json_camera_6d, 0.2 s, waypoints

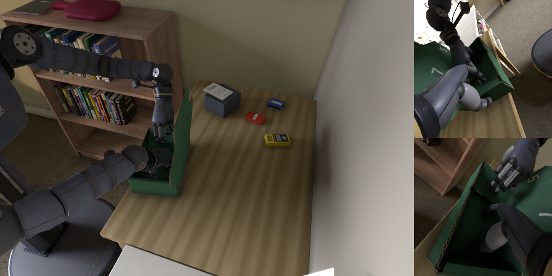R -151 119 879, 14 72 68, 28 -69 67, 70, tips 12 5 124, 22 96 125, 6 86 125, -10 42 60, -21 40 54. L -158 -10 947, 11 74 66, 11 -67 73, 42, tips 15 -19 124, 24 -75 125, 6 -76 125, -10 -40 66, -21 -39 60. Base. Camera 1505, -1 -70 -71
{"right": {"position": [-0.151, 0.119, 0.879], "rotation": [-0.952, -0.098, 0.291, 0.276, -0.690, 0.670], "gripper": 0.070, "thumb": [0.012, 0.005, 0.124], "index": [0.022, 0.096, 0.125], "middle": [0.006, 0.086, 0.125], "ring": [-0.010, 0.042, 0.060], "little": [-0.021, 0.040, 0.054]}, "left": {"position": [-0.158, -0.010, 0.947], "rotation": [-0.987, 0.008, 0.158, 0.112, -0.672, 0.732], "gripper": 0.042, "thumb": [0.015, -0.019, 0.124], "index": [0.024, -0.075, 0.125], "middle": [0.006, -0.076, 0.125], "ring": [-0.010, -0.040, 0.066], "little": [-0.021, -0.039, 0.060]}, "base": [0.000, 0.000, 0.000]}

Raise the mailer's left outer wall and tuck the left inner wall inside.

{"right": {"position": [-0.152, 0.137, 0.890], "rotation": [-0.955, -0.100, 0.280, 0.270, -0.687, 0.675], "gripper": 0.055, "thumb": [0.015, 0.010, 0.125], "index": [0.023, 0.089, 0.126], "middle": [0.006, 0.086, 0.125], "ring": [-0.010, 0.042, 0.061], "little": [-0.021, 0.040, 0.055]}, "left": {"position": [-0.155, -0.007, 0.956], "rotation": [-0.988, 0.002, 0.157, 0.111, -0.700, 0.706], "gripper": 0.041, "thumb": [0.015, -0.022, 0.124], "index": [0.024, -0.077, 0.125], "middle": [0.006, -0.078, 0.125], "ring": [-0.010, -0.040, 0.066], "little": [-0.021, -0.039, 0.060]}, "base": [0.000, 0.000, 0.000]}
